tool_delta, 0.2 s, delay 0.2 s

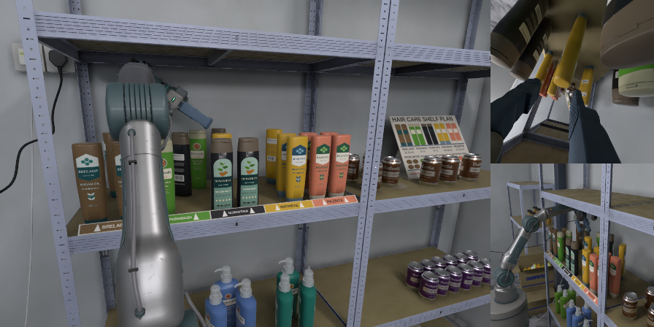R -129 66 905, 79 57 20, -25 1 97, 53. Base. Camera 1333, 0 22 98, 100 -1 0

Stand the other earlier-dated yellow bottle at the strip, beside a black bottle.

R501500506500502500500 B500500500
